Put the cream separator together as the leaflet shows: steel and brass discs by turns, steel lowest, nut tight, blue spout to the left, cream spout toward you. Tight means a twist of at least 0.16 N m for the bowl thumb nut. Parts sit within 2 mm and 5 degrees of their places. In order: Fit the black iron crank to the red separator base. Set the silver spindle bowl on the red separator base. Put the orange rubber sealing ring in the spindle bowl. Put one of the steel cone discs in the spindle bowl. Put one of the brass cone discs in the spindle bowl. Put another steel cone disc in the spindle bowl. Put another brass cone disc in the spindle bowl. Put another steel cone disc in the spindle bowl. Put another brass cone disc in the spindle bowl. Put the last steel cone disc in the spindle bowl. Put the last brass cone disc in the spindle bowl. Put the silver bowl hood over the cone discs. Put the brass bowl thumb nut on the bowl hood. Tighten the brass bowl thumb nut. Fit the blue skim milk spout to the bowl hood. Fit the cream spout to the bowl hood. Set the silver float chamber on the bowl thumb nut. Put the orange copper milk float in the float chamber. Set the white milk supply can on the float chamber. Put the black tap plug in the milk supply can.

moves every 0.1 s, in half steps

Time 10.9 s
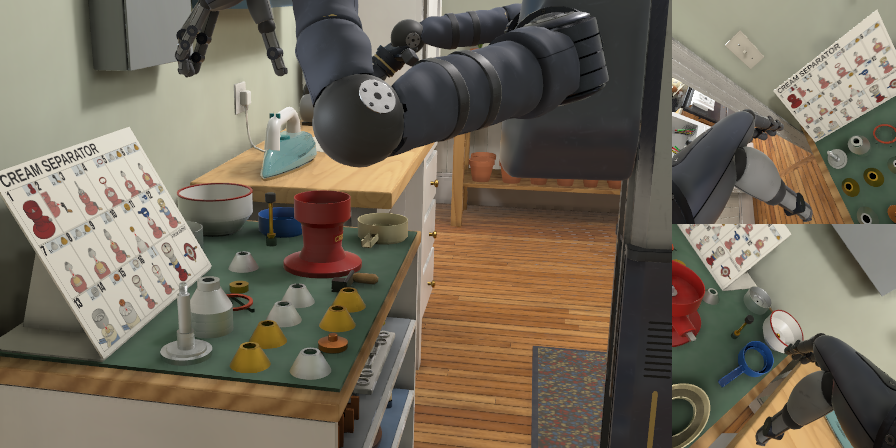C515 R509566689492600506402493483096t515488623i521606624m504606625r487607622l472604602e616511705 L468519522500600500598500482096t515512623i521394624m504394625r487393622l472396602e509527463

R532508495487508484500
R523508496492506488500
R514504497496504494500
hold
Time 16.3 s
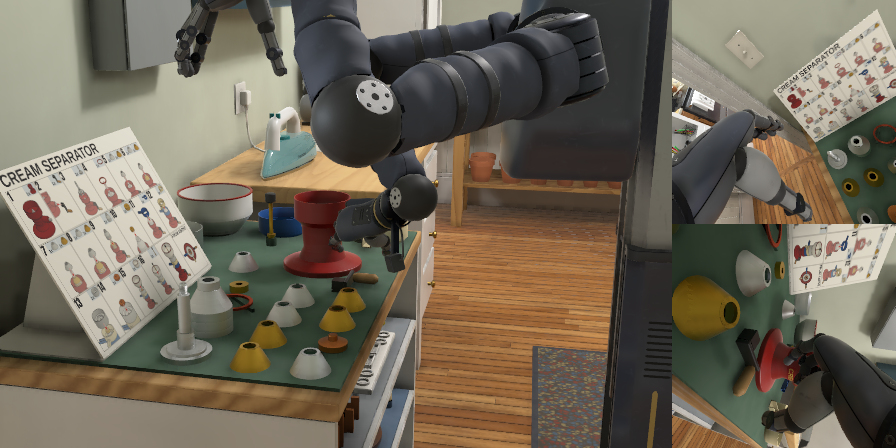C515 R511606602516564575402498522046t515505625i515589625m506544574r490540566l479539560e511528622 L468519522500600499598500482096t515512623i521394624m504394625r487393622l472396602e508527464

hold
hold
hold
hold
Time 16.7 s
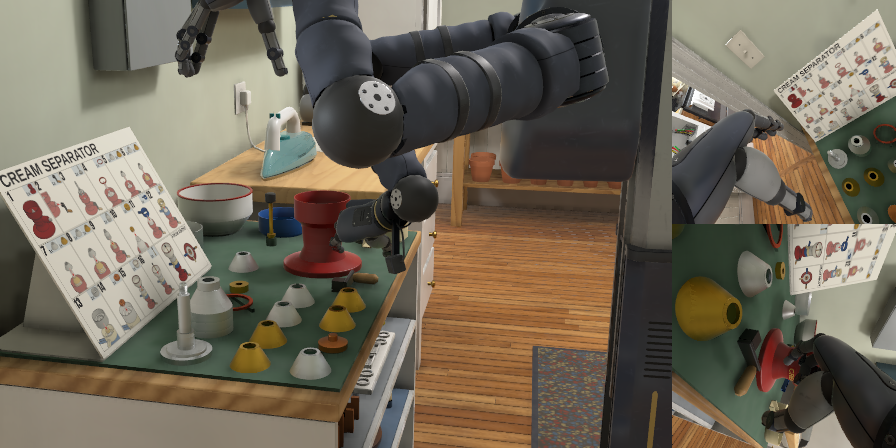C515 R512606602515564575402498522046t515505625i515589625m506544574r490540566l479539560e511528622 L468519522500600500598500482096t515512623i521394624m504394625r487393622l472396602e509527463

hold
R502502505
hold
hold
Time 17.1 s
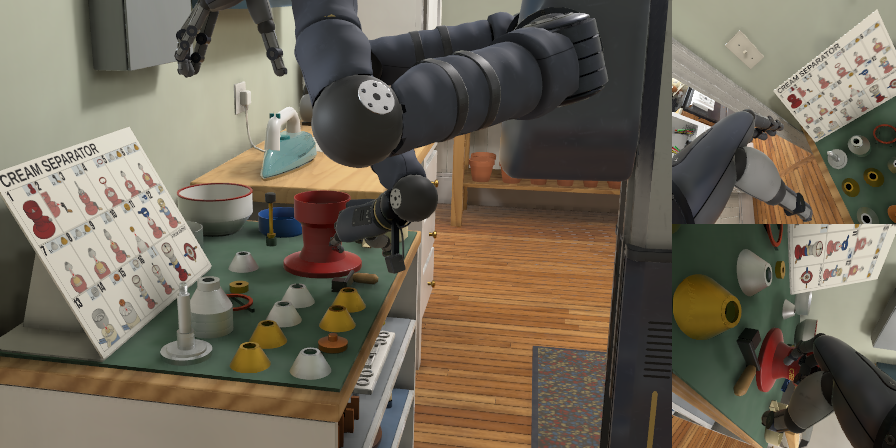C515 R512606602516564575402498522046t515505625i515589625m506544574r490540566l479539560e511528622 L468519522500600499598500482096t515512623i521394624m504394625r487393622l472396602e509527463

hold
R504508500
R504520500e502518505
R503534499e506536507
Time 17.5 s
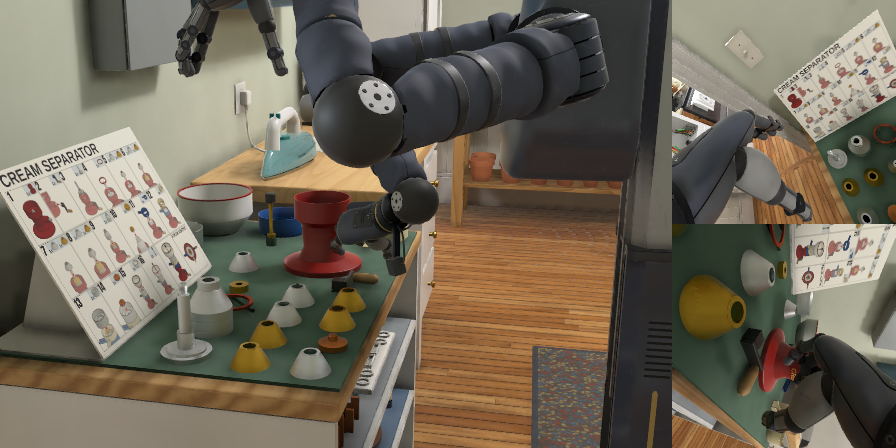C515 R512607602515564575402498522046t515505625i515589625m506544574r490540566l479539560e511530622 L468519522500600500598500482096t515512623i521394624m504394625r487393622l472396602e509527463

R503544499e509544505
R504544501499498502500e509540505
R504536501e508532507
R502526501e506522507
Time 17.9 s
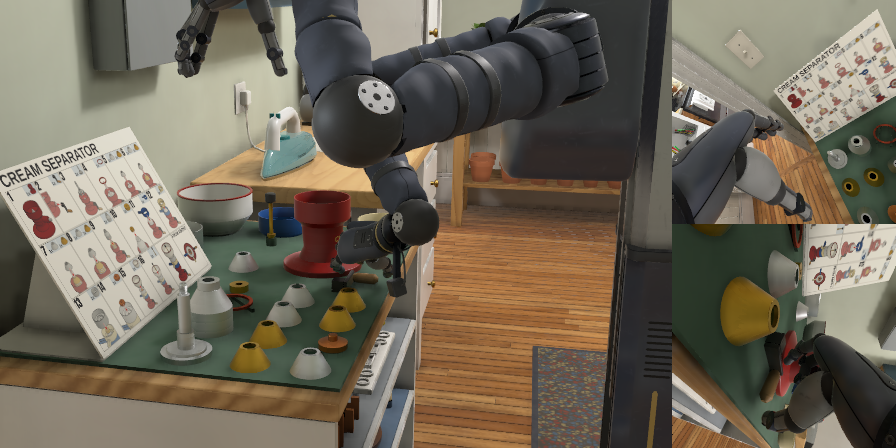C515 R512617602515564575402497521046t515505625i515589625m506544574r490540566l479539560e513539623 L468519522500600500598500482096t515512623i521394624m504394625r487393622l472396602e509527463

R502520501e504516506
hold
hold
Rt500504500i500494500
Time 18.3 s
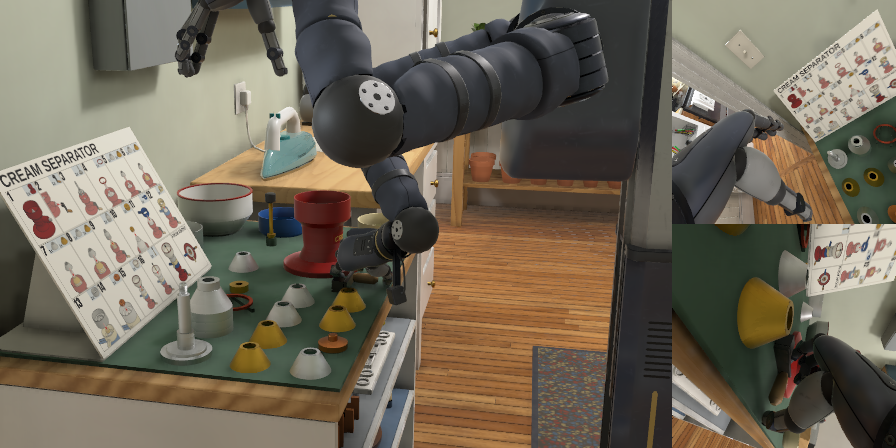C515 R512619602515564575402498521046t515505625i515589625m506544574r490540566l479539560e514541623 L468519522500600500598500482096t515512623i521394624m504394625r487393622l472396602e509527463

Rt500511500i500486500
Rt500511500
Rt500510500i500487500
Rt500499500i499500500
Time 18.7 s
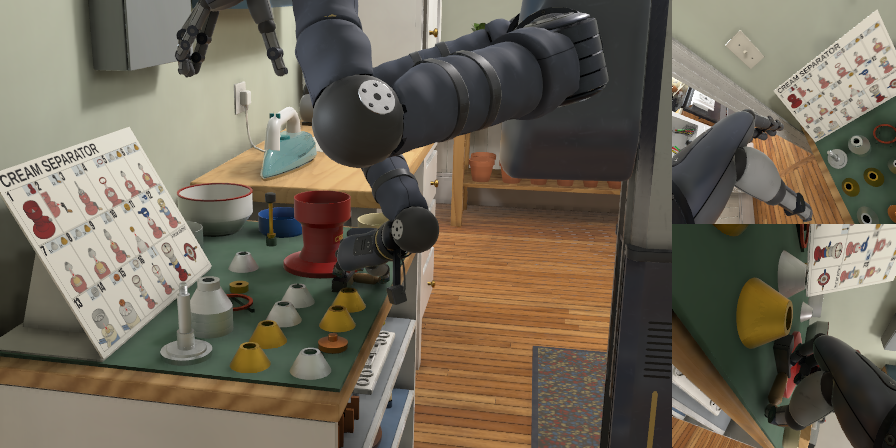C515 R512619602515564575402497521032t515514625i515577625m506544574r490540566l479539560e514541623 L468519522500600500598500482096t515512623i521394624m504394625r487393622l472396602e509527463

Rt501506499i501492499m500500499r500500499l500500499
R504502501t501515498i502484497m500500497r500500497l500500497
Rt502522496i503478495l501500497
Rt501521496m500500497r500500497
Rt501524495i502476494m500500497r500500497l501501498
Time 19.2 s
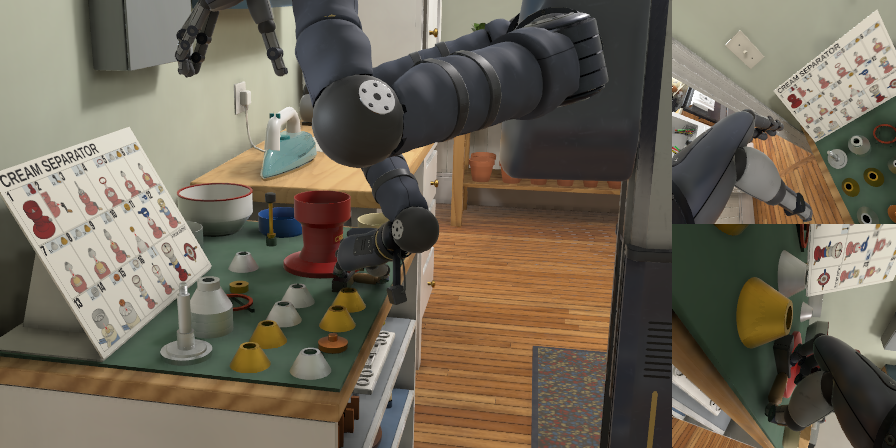C515 R512619602514564575402497521030t515515624i516576625m506544572r490540563l479539557e514541623 L468519522500600500598500482096t515512623i521394624m504394625r487393622l472396602e509527463

Rm500500497l501500498
Rm500500497r500500497l500500498
Rm500500497r500500497l500500498
R502500501
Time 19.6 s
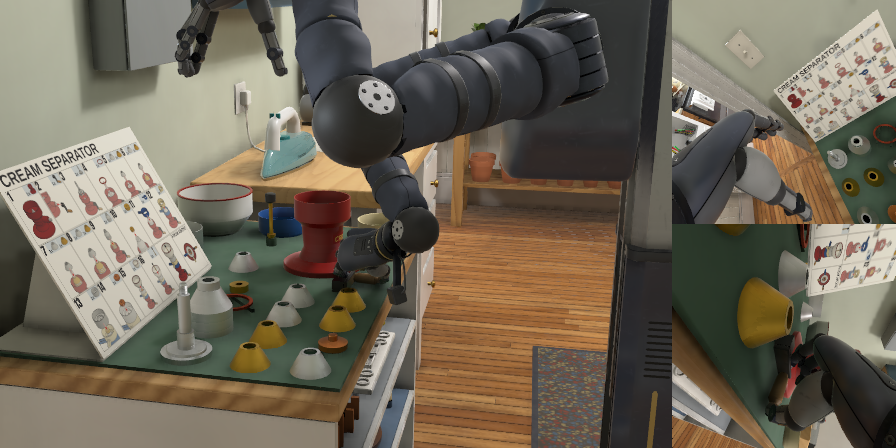C515 R512619602515564575402497521030t515515624i514576625m506544568r490540560l479540554e514541623 L468519522500600500598500482096t515512623i521394624m504394625r487393622l472396602e509527463

R502488501m500500497r500501497l500501498
R501472503501500498500e492470505
R502454507501502487500m500500497l500501498e488450510
R504438512502504479500e487442529
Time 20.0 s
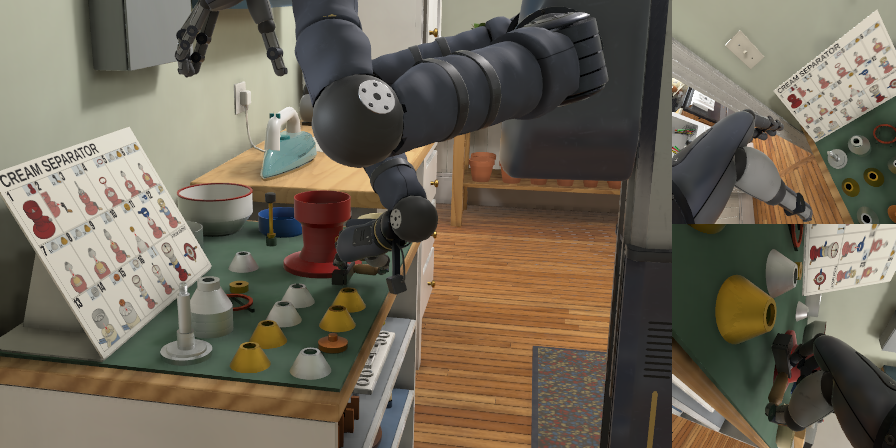C515 R512613602517563575402501521030t515515624i514576625m506544565r490541557l478541552e512536624 L468519522500600500598500482096t515512623i521394624m504394625r487393622l472396602e509527463

R503426520503506471500m500501498r499501499l500501499e489440539
R501424524505508464500e492436544
R501422524504508461500e496438544
R501422524504508461500r500502499e498428533
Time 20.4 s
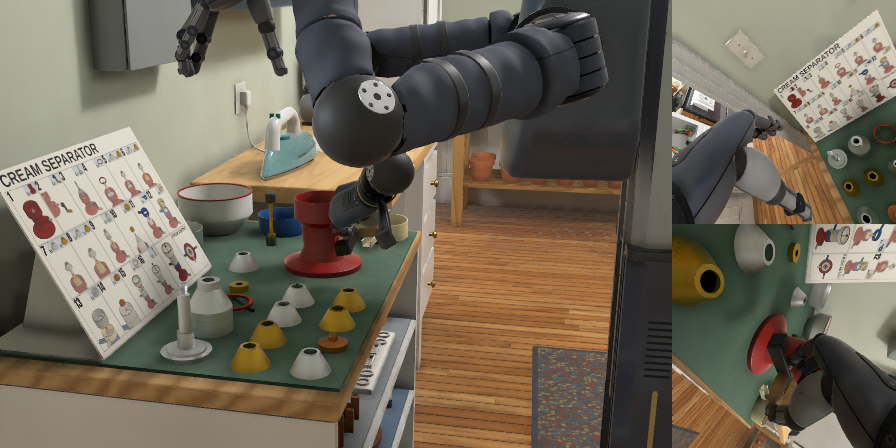C515 R513596607536555575407524526030t515515624i514576625m506545563r490542556l478542551e511523633 L468519522500600500598500482096t515512623i521394624m504394625r487393622l472396602e509527463

R501422524505508464500e501412520
R502426522504508463500e506410513
R503436525502508462500e510418508
R503448525502506462500e511444517
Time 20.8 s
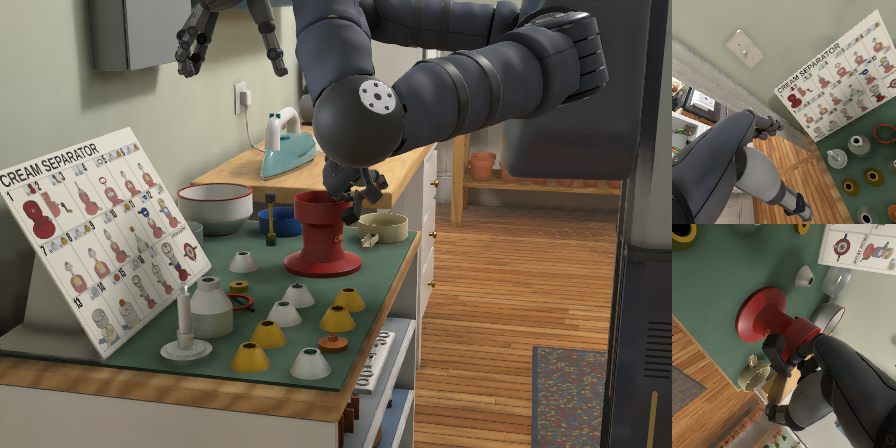C515 R514580612553540574419549532030t515515624i514576625m506545563r490543556l478542551e512504636 L468519522500600500598500482096t515512623i521394624m504394625r487393622l472396602e509527463

R501458524497506463500e508478529
R501472526493506463500e507496537
R500482528488506463500
R501488526485506466500t500523495i504475494e508498535
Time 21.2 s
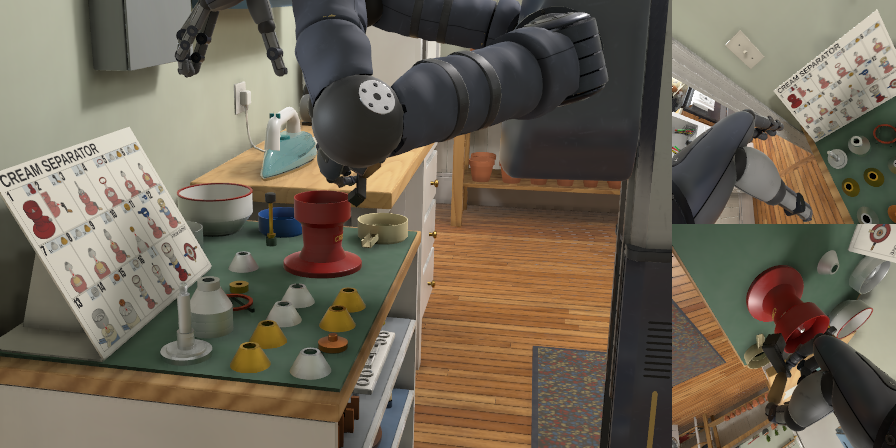C515 R514573617566527570437571532030t515515624i514576625m506545563r490543556l478542551e514500643 L468519522500600500598500482096t515512623i521394624m504394625r487393622l472396602e509527463

R501492524481504467500e509492531
R500494523478504468500e509502533
R500498523477504470500e507518537
R498498523477504472500e508518535
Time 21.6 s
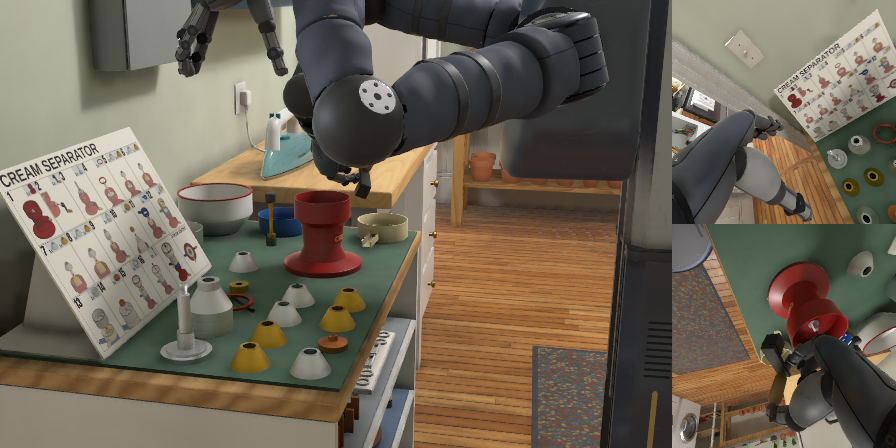C515 R513571622574521564457588521030t514515624i516576625m506545563r490543556l478542551e516500651 L468519522500600500598500482096t515512623i521394624m504394625r487393622l472396602e509527463

R499498525475504471500e508504524
R499498525475504471500e507506522
R500498523474504473500e507516526
R499498525473502475500
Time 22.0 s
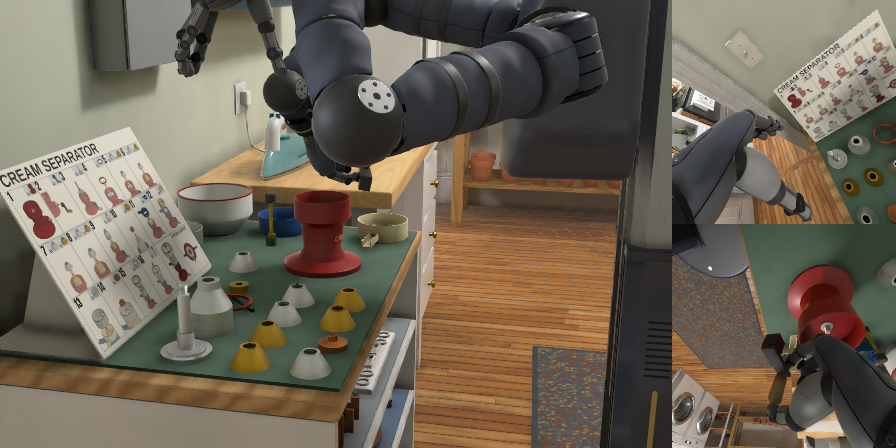C515 R513570626579516559475597507030t514515624i516576625m506545563r490543556l478542551e519501658 L468519522500600500598500482096t515512623i521394624m504394625r487393622l472396602e509527463

R498498527470502478500t502523496
R497500529467504479500
R497500529466504483500
R497500529465502484500
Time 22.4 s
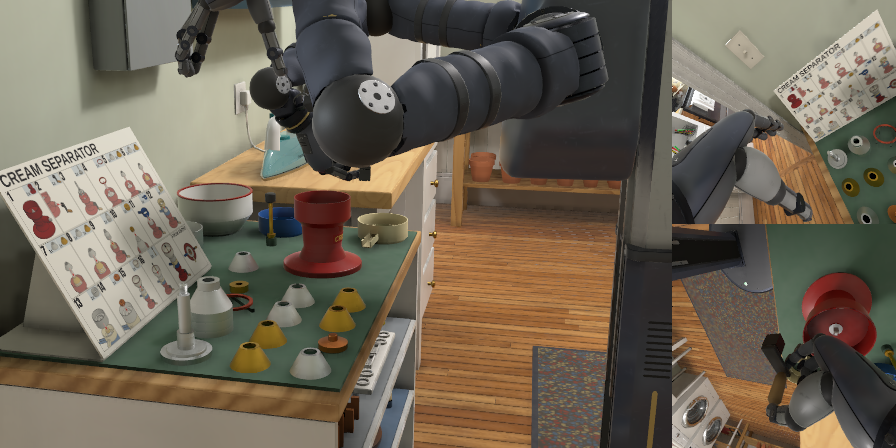C515 R512570633583516553493598481030t514515624i516575625m506545563r490543556l478542551e522506667 L468519522500600500598500482096t515512623i521394624m504394625r487393622l472396602e509527463

R495498530464502488500
R497498531462504492500t503523495i502476494
R497500531462504494500
R494502532462502494500
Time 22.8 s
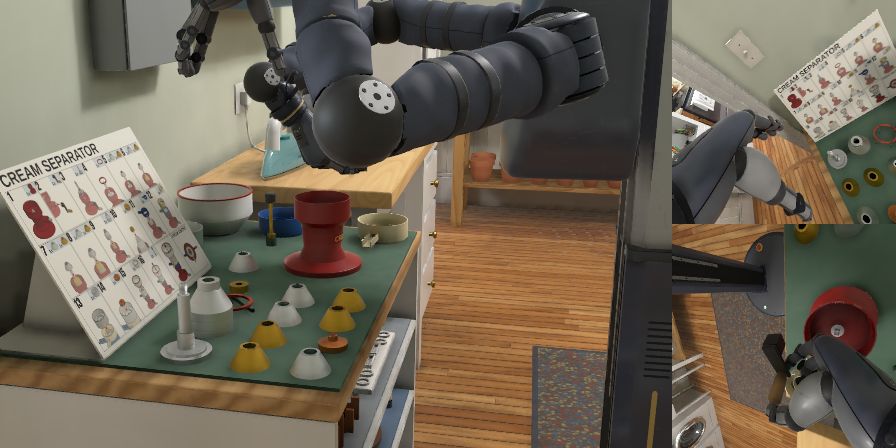C515 R510569638585523547498591458030t514515624i515575625m506545563r490543556l478542551e528510676 L468519522500600500598500482096t515512623i521394624m504394625r487393622l472396602e509527463

R494504532464502495500e512522518
R494506532463504496500e514522518
R495512535462504498500e511526515
R496516537461504502500
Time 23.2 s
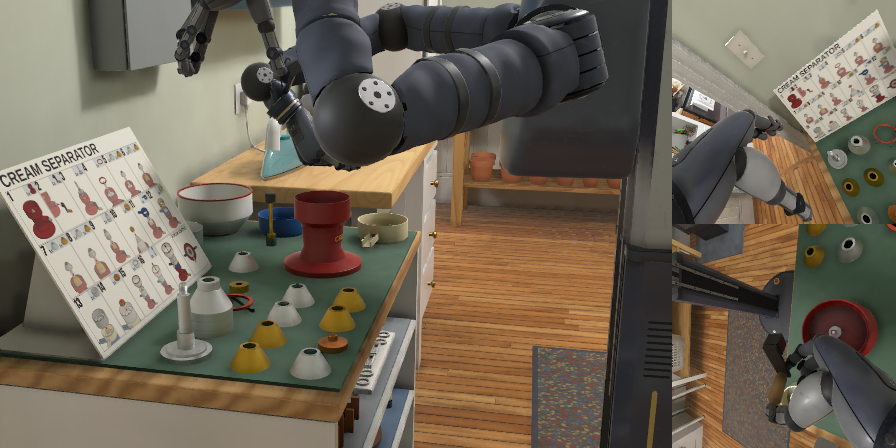C515 R508571645587534535500573431030t515515624i515575625m506545563r490543556l478542551e533514682 L468519522500600500598500482096t515512623i521394624m504394625r487393622l472396602e509527463

R496524539463504507500
R493530540463504512500
R495542541466504515500
R496548539468504518500
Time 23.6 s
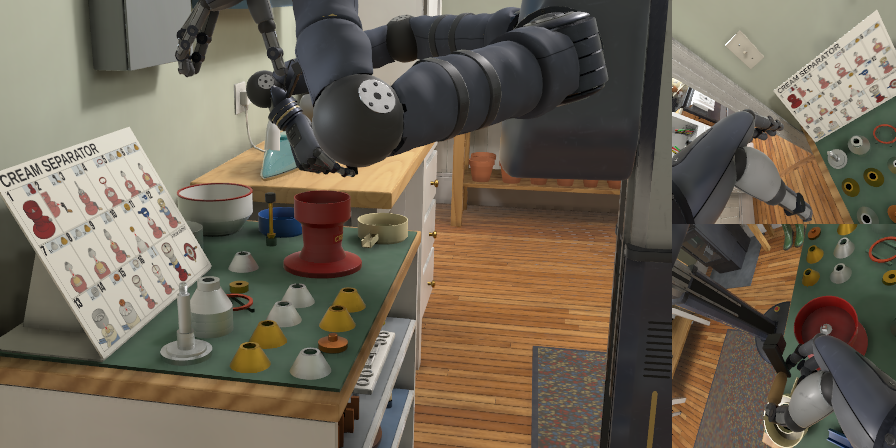C515 R506578653585548522493551414030t515515624i515575625m506545563r490543556l478542551e539520688 L468519522500600500598500482096t515512623i521394624m504394625r487393622l472396602e509527463

R495550541469504520500
R495552541468504522500
R495558541468504522500
R495566541468506522500
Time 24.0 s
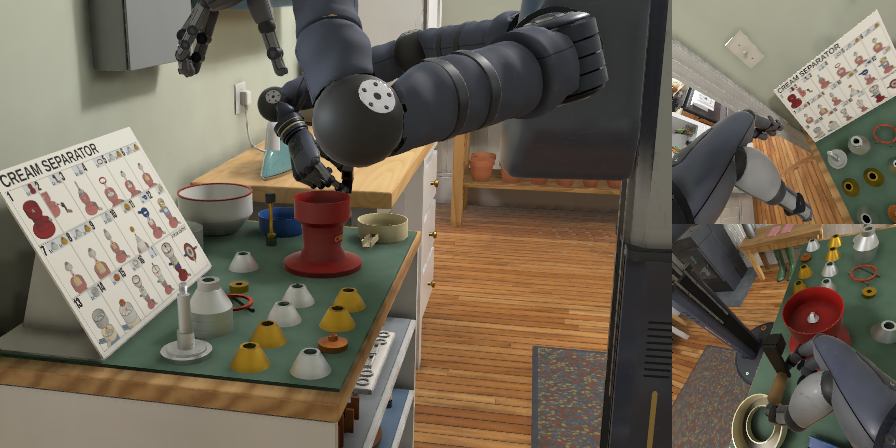C515 R504590661577564505484527405030t515515624i515575625m506545563r490543556l478542551e544528691 L468519522500600500598500482096t515512623i521394624m504394625r487393622l472396602e509527463

R497578542470506523500
R496588537472504523500
R497586520478502519500
R497574501484502513500
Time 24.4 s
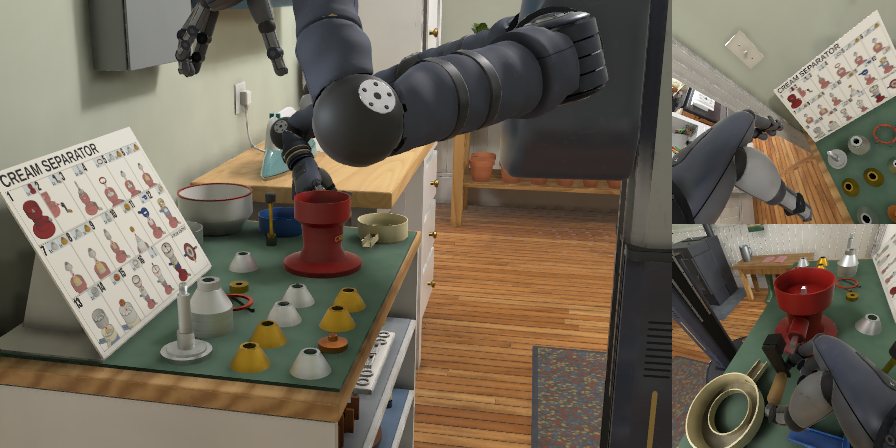C515 R502608668566575488478504403030t515515624i515575625m506545563r490543556l478542551e545540689 L468519523500600499598500482096t515512623i521394624m504394625r487393622l472396602e509527463

R499552487493502508500
R499532480
R501514485499500502500
hold
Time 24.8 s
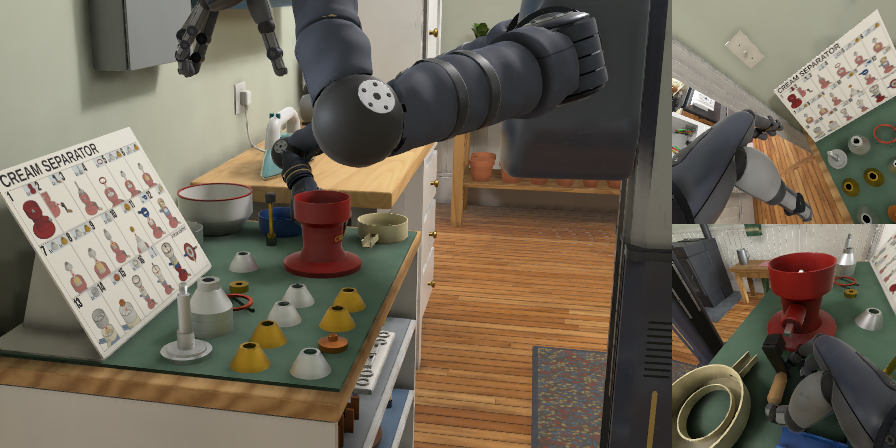C515 R500616666563576485477500403030t515515624i515575625m506545563r490543556l478542551e543545685 L468519522500600499598500482096t515512623i521394624m504394625r487393622l472396602e509527463

hold
hold
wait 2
R506498496
hold
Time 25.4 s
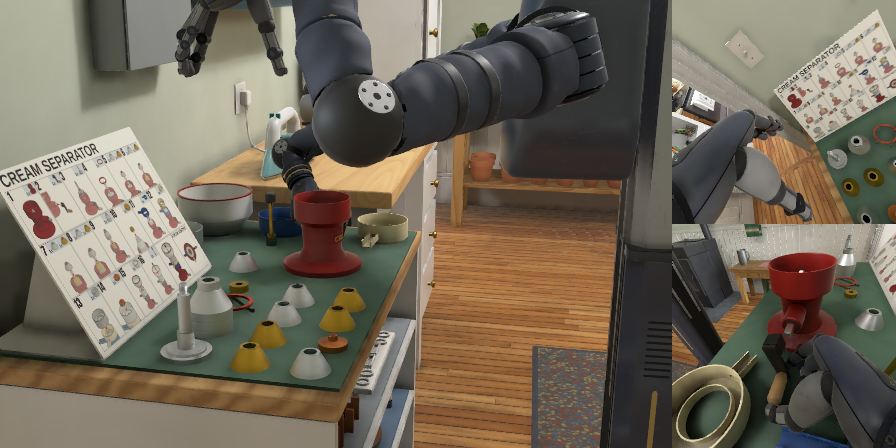C515 R501616665563576485477500403030t515515624i515575625m506545563r490543556l478542551e543545685 L468519522500600499598500482096t515512623i521394624m504394625r487393622l472396602e509527463

R505498498
hold
hold
R503498497501498503500
R503498497504496506500e488492493
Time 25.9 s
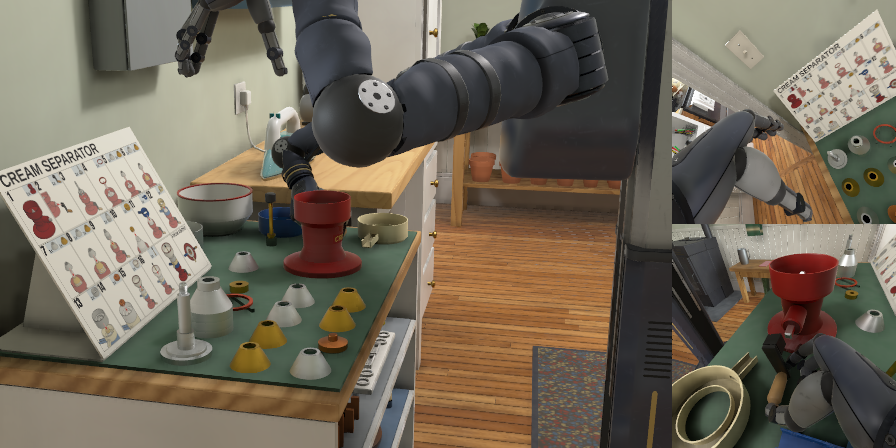C515 R500616665562577486478500403030t515515624i515575625m506545563r490543556l478542551e544545686 L468519522500600499598500482096t515512623i521394624m504394625r487393622l472396602e509527463

R504498495503496508500
R503498493503496508500
R502498490
R502500488
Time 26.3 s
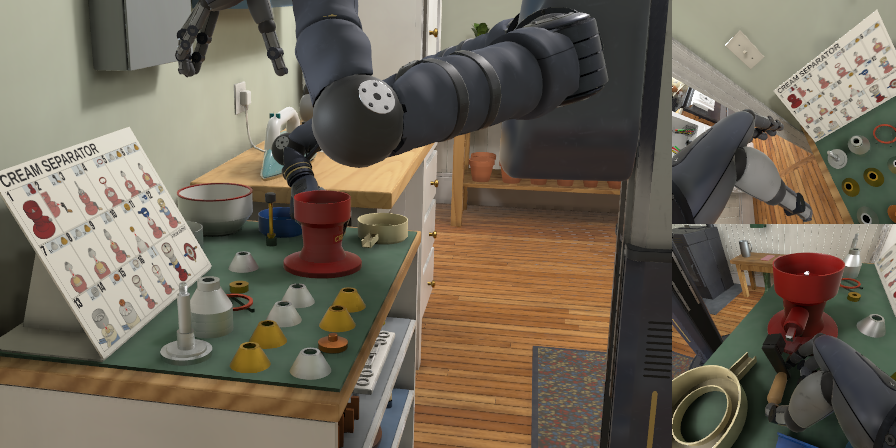C515 R500616664559580489480501402030t515515624i515575625m506545563r490543556l478542551e544542688 L468519522500600499598500482096t515512623i521394624m504394625r487393622l472396602e509527463

R501500485
R500500483
R500498483
R500498483
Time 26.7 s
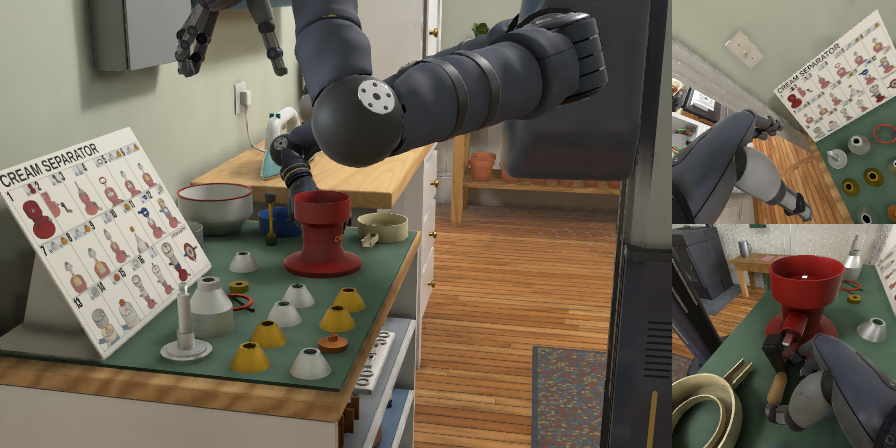C515 R499616661559580489480501402030t515515624i515575625m506545563r490543556l478542551e544543687 L468519522500600499598500482096t515512623i521394624m504394625r487393622l472396602e509527463

hold
hold
hold
Rt501512499i502488498
Rt500499500i500499500
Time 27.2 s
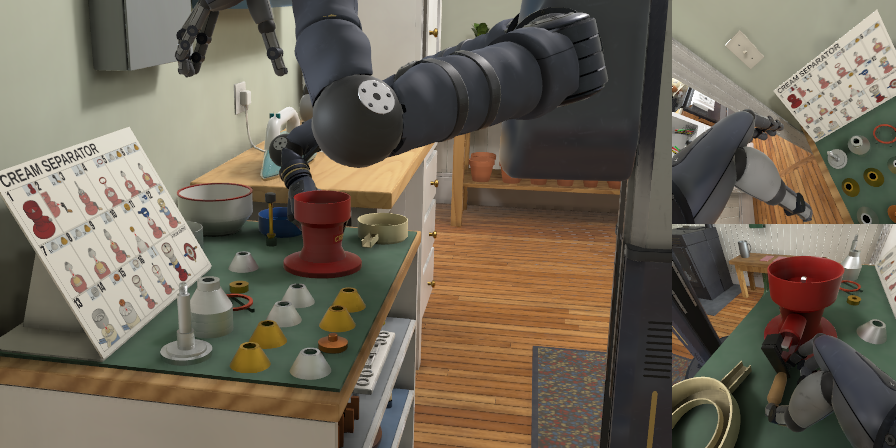C515 R499616660559580489480501402030t515515624i515575625m506545563r490543556l478542551e544543687 L468519522500600499598500482096t515512623i521394624m504394625r487393622l472396602e509527463

Rt500498500i500501500
Rt500498500i499503500
Rt500497500i500504500
Rt500496500i500506500m500499503r500499502l500499501
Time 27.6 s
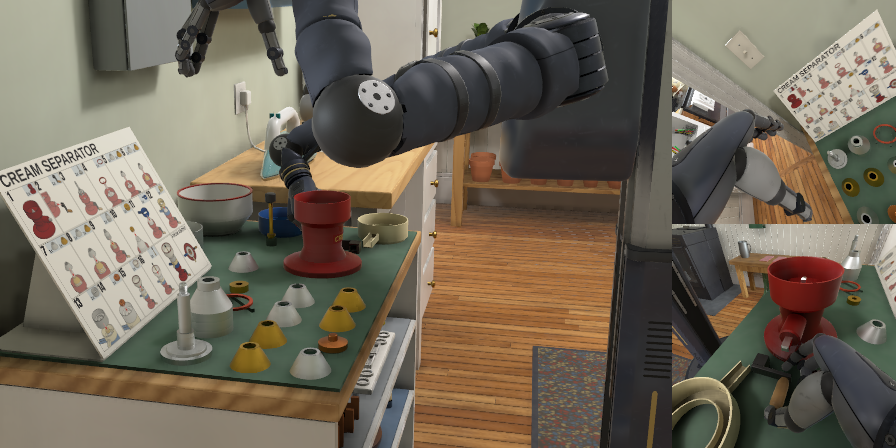C515 R499616660559580489480501402036t514511624i515579625m506545563r490543556l478542551e544543687 L468519522500600499598500482096t515512623i521394624m504394625r487393622l472396602e509527463

Rt500498500m500499507r500496503l500500503
Rm500499509r500499505l500499504
Rr500499503
Rm500500505r500501505l501498505
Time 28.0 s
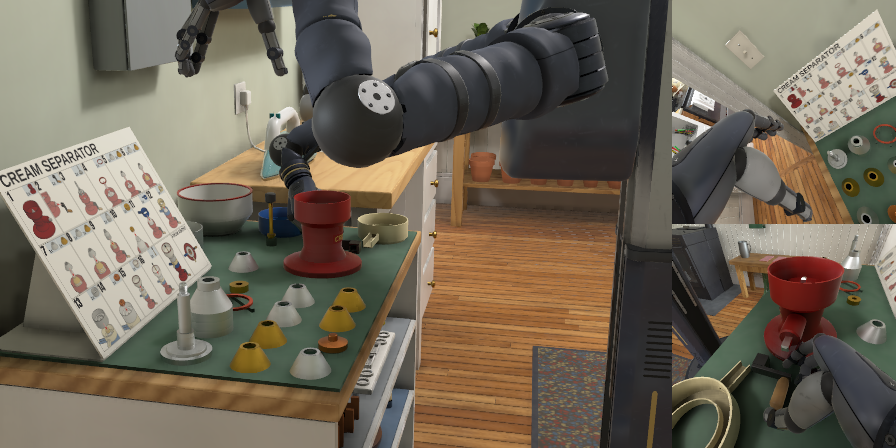C515 R499616660559580489480501402039t515509624i515583625m506544572r490541560l478541555e544543687 L468519522500600499598500482096t515512623i521394624m504394625r487393622l472396602e509527463

Rr500499505l501498503
Rl501499503
Rm500500501r500500502
Rr500500502l500500501
Rr500500501l500500501
R500496500
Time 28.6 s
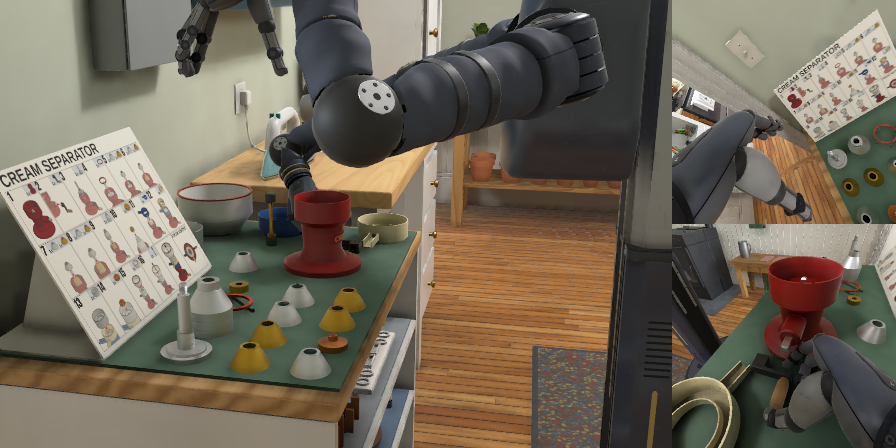C515 R499616660559580489480501402039t515510624i515583625m506543574r490540566l478539559e544543687 L468519522500600499598500482096t515512623i521394624m504394625r487393622l472396602e509527463

R493484502
R481464504499504502500t500509500i500494500
R472440506501508503500t500511500
R478434507504518506500e499466513
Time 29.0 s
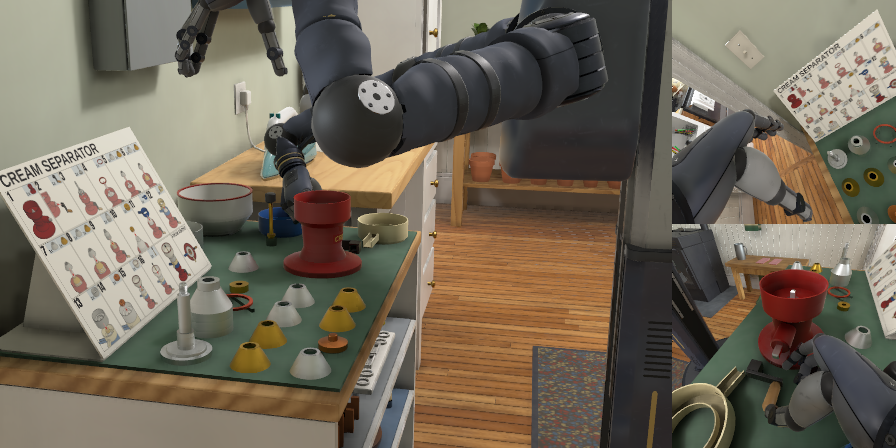C515 R495608660558580487477501403030t515516624i515579625m506543574r490540566l478539559e543540688 L468519522500600499598500482096t515512623i521394624m504394625r487393622l472396602e509527463

R494446504507528509500t500503500i500495500
R508464501508534512500t500498500i500498500
R513482501508536512500t501503500i501494500m500500499r500500499
R513496501511536511500t500502500i500498500m500500501r500500501
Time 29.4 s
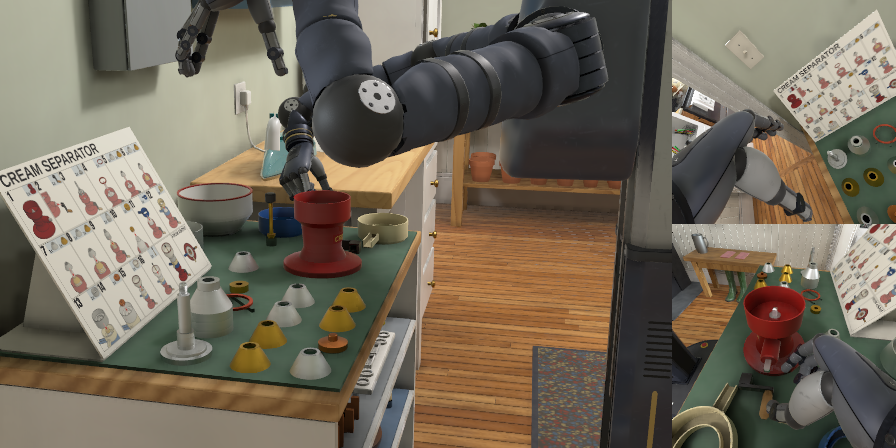C515 R494600661548586480455504411026t515518624i515575625m506543574r490540566l478539559e555532697 L468519522500600500598500482096t515512623i521394624m504394625r487393622l472396602e509527463

R511504500514536508500t501507499i501493499m500500499r500500499
R509506499514536508500t500499500i499500500m500500501r500500501
R509508499513536509500t500499500i500501500
R511508498513534509500
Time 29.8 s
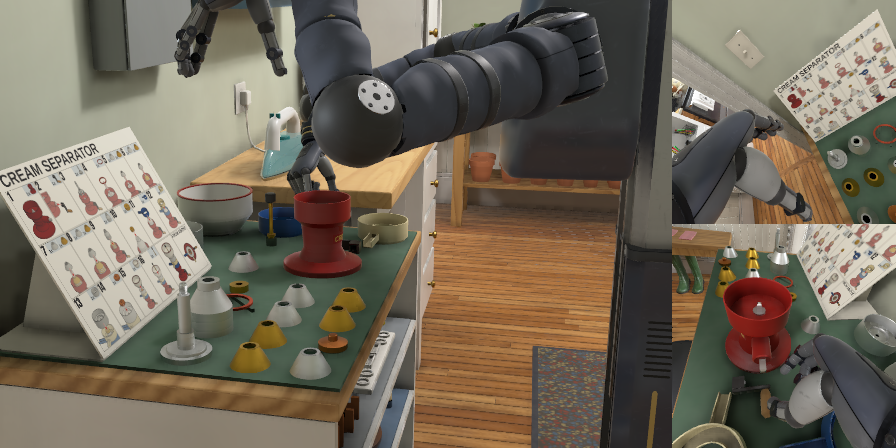C515 R495601661539590478435510424020t515522624i515571625m506543574r490540566l478539559e567529703 L468519522500600500598500482096t515512623i521394624m504394625r487393622l472396602e509527463

R513506499513534509500i500501500e532484512
R511508500513536509500e526480510
R509508499514536508500e525488507
R510508497514534508500e519490505
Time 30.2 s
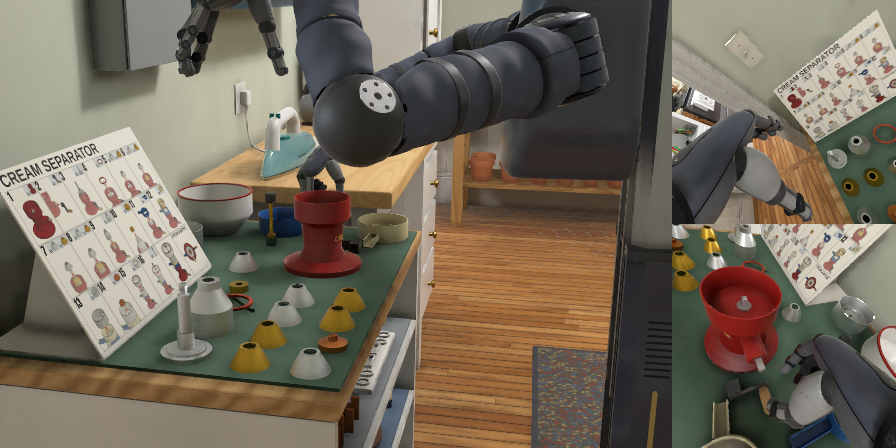C515 R496602660527594479417512445023t515521624i515573625m506543575r490540566l478539559e576525706 L468519522500600499598500482096t515512623i521394624m504394625r487393622l472396602e509527463

R511508498514534508500
R511508498513536509500
R511508498513536509500
R510508497514536508500
